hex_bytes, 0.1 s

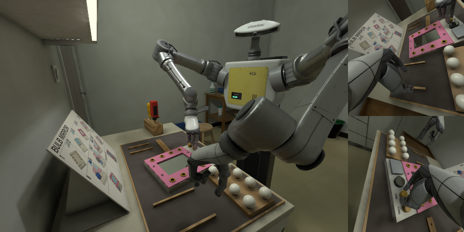R 87 376 703, 0 100 0, -8 0 -100, 11, tips 15 32 134, 17 70 135, 7 49 68, -11 47 60. L 75 307 348, 0 100 0, 82 0 -57, 27, tips 14 -20 134, 16 -81 135, 7 -47 81, -11 -43 71. Base. Camera 426, -1 29 96, 100 5 0

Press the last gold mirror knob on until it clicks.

80C8667D078A8127FEE3480080080080080080080080D80D8007F3827800800800800800800BD0800800800800800800800800800800800800800800800
